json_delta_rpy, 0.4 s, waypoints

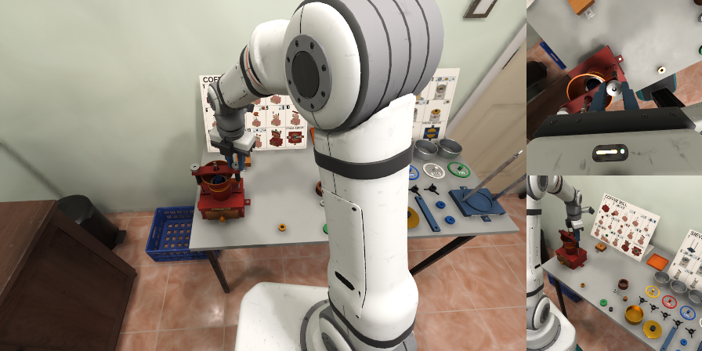R 459 275 208, 0 0 -100, -31 -95 0, 26. Base. Camera -1 156 731, 63 5 -78, 8 -100 0

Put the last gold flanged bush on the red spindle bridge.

{"arm": {"position": {"x": 0.2, "y": 0.1, "z": 4.2}, "rotation": {"roll": 0.0, "pitch": 0.0, "yaw": -0.4}, "grip": 0.37}, "base": {"forward": -0.1, "left": 0.0, "turn_left": 0.0}}
